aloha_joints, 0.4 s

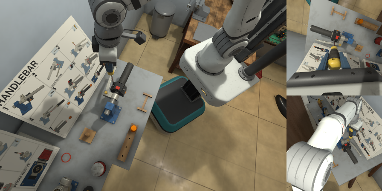R joints 12 19 96 -1 62 17, 575 -114 283, 4 -3 -100, 48 88 0, 31. Torso joints 497. Camera 685 174 745, -30 -26 -92, -85 52 13
[0.211, 0.337, 1.682, -0.020, 1.080, 0.297, 0.28, 0.497]

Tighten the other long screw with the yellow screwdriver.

[0.231, 0.340, 1.676, 0.046, 1.093, -0.722, 0.00, 0.497]
